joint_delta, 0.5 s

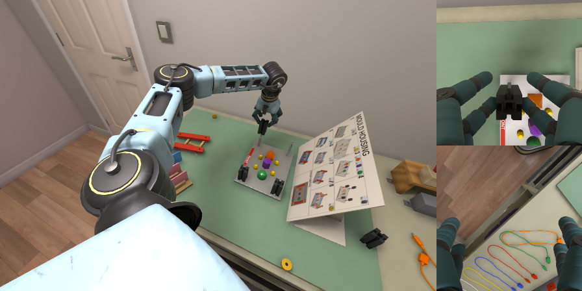R joints -25 119 30 108 116 -84 -46, 431 -339 274, 0 0 -100, 24 97 0, 112, tips 19 -66 131, 19 66 131, -19 66 131, -19 -66 131. L joints 97 59 -102 75 -98 72 -45, 595 443 171, 27 15 -95, 47 -88 -1, 39, tips 19 28 131, 19 -27 131, -19 -21 133, -19 21 133. Torso joints 705. Base. Head 56 45. Camera 99 68 607, 40 58 -71, 83 -56 0

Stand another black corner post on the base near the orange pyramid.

R501500500500501499500500i500500500m500500500r500500500 L480496495495496478509501t500500500i500500500m500509498r500489497 B500500500
